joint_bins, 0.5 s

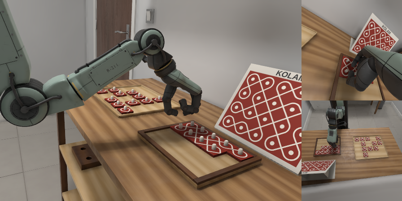R joints 21 8 115 -6 -85 7, 574 -187 63, 0 -1 -100, 87 -49 1, 6, tips 22 38 129, 24 74 131, 8 52 89, -13 48 79. Torso joints 583. Base. Camera 13 -619 340, 66 68 -31, 73 -68 7

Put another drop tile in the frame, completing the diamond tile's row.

98 126 131 153 127 94 12 128 128 128 128 128 128 128 128 128 128 128 128 128 128 128 128
